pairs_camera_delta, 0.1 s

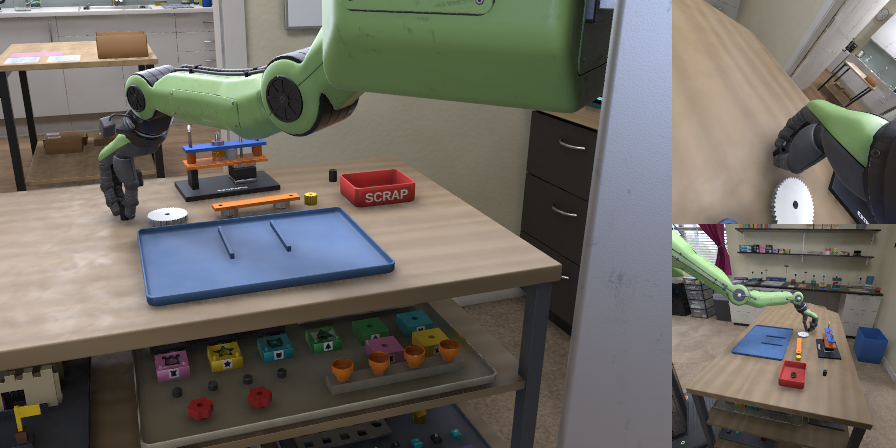R -336 -26 1103, 0 93 36, -72 -25 65, 9, tips 15 33 125, 24 58 126, 6 57 125, -10 40 66. Base. Camera 1245, -1 -93 -36

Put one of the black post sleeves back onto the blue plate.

position x=+0 y=-3 z=-1 rotation rx=-0.1 ry=-0.1 rz=+0.0 grip=-9 thumb thumb_x=+1 thumb_y=+9 thumb_z=-3 index index_x=-1 index_y=-5 index_z=-2 middle middle_x=+0 middle_y=-1 middle_z=-2 ring ring_x=+0 ring_y=+0 ring_z=-2 | base forward=+0 left=+0 turn_left=+0.0
